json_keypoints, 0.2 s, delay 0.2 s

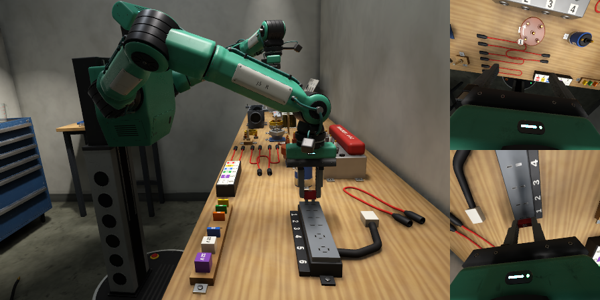R 666 -446 74, 0 1 -100, -100 -1 0, 28. L 589 19 296, 0 0 -100, 0 -100 0, 110. Base. Camera 580 -1149 377, -16 95 -26, 99 15 -7
{"right": {"points": [665.9, -446.8, 193.6, 689.7, -445.7, 73.6, 641.9, -446.1, 73.7]}, "left": {"points": [589.4, 18.3, 416.3, 589.1, -46.4, 296.2, 589.1, 83.6, 296.5]}, "base": [0.0, 0.0, 0.000]}

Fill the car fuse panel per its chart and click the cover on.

{"right": {"points": [665.8, -443.8, 181.3, 675.7, -443.0, 61.3, 655.7, -443.1, 61.3]}, "left": {"points": [589.1, 18.4, 416.4, 589.0, -46.4, 296.3, 589.0, 83.6, 296.5]}}
